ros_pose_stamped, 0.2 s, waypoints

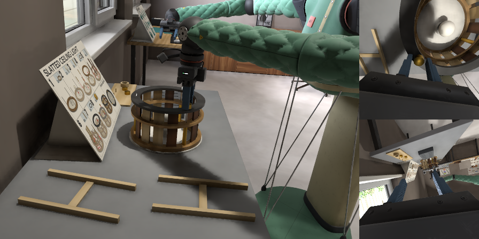R 702 -524 973, 15 89 -42, -99 17 1, 66. L 674 336 921, 0 0 -100, -35 -94 0, 34. Camera 791 1214 1259, -10 -91 -41, -99 8 8
right_pose: {position: {x: 0.7019, y: -0.5240, z: 0.9727}, orientation: {x: -0.542, y: 0.647, z: 0.348, w: 0.408}}
right_gripper: {position: 0.0663}
left_pose: {position: {x: 0.6745, y: 0.3358, z: 0.9207}, orientation: {x: -0.984, y: 0.176, z: 0.002, w: 0.002}}
left_gripper: {position: 0.0341}

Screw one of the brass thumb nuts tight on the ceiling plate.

right_pose: {position: {x: 0.7019, y: -0.5242, z: 0.9727}, orientation: {x: -0.542, y: 0.647, z: 0.348, w: 0.409}}
left_pose: {position: {x: 0.6741, y: 0.3356, z: 0.9205}, orientation: {x: -0.997, y: -0.072, z: 0.003, w: 0.002}}
